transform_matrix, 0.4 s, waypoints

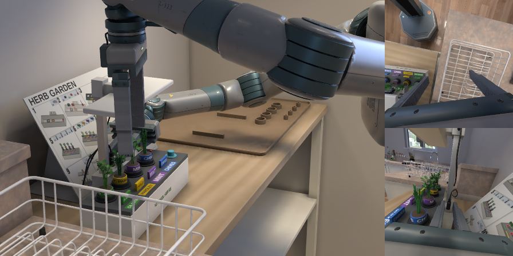R 754 -28 107, 27 94 -22, 96 -27 -1, 24. L 624 400 332, 0 0 -100, 0 100 0, 128. Base. Camera 440 1409 697, 7 -94 -33, -100 -7 -2
right matrix: 0.065 0.962 0.267 0.754 0.210 -0.275 0.938 -0.028 0.976 -0.005 -0.220 0.107; gripper: 0.024
left matrix: -1.000 -0.001 -0.002 0.624 -0.001 1.000 0.000 0.400 0.002 0.000 -1.000 0.332; gripper: 0.128
base: 0.000 0.000 0.000

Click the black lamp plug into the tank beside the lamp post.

right matrix: 0.066 0.961 0.268 0.716 0.212 -0.276 0.937 -0.164 0.975 -0.005 -0.223 0.167
left matrix: -1.000 -0.001 -0.002 0.624 -0.001 1.000 0.001 0.399 0.002 0.001 -1.000 0.332
